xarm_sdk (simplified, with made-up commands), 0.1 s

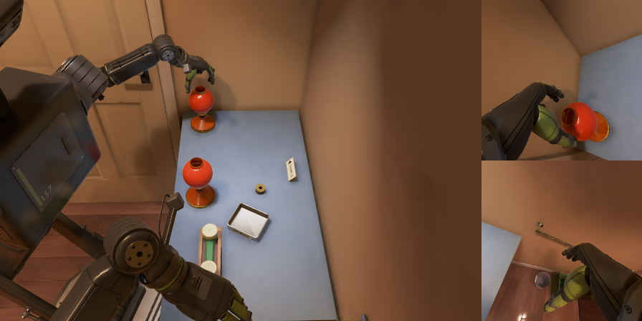R 498 -154 389, 0 0 -100, 100 0 0, 96, tips 15 -12 123, 21 106 124, 4 106 125, -13 107 122, -28 104 102. L 152 661 201, -2 7 -100, -62 -79 -4, 83, tips 15 5 124, 24 -94 126, 6 -93 126, -10 -41 59, -22 -40 54. Base. Camera 609 -373 1054, -18 63 -75, 96 29 1
right.set_servo_cartesian([497.9, -153.7, 388.5, -179.9, 0.1, 90.0])
right.set_gripper_position(850)
right.move_thumb(15.0, -12.0, 123.1)
right.move_index(21.1, 105.6, 124.2)
right.move_middle(4.0, 106.3, 125.3)
right.move_ring(-12.5, 106.7, 121.6)
right.move_little(-28.1, 104.4, 102.2)
left.set_servo_cartesian([152.4, 660.8, 200.9, -177.7, 3.2, -37.9])
left.set_gripper_position(739)
left.move_thumb(14.6, 4.8, 124.2)
left.move_index(23.8, -94.2, 126.2)
left.move_middle(5.7, -93.2, 125.7)
left.move_ring(-9.9, -41.3, 59.3)
left.move_little(-21.9, -39.7, 53.7)
base.move(0.0, 0.0, 0.0)

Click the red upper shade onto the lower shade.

right.set_servo_cartesian([497.6, -154.1, 388.6, -179.9, 0.0, 90.0])
left.set_servo_cartesian([140.9, 637.6, 231.3, -178.4, 2.6, -46.8])
left.set_gripper_position(804)
left.move_thumb(15.1, 6.8, 124.2)
left.move_index(23.7, -99.1, 125.7)
left.move_middle(6.3, -99.2, 125.3)
left.move_ring(-9.9, -40.7, 65.0)
left.move_little(-21.0, -38.9, 57.4)
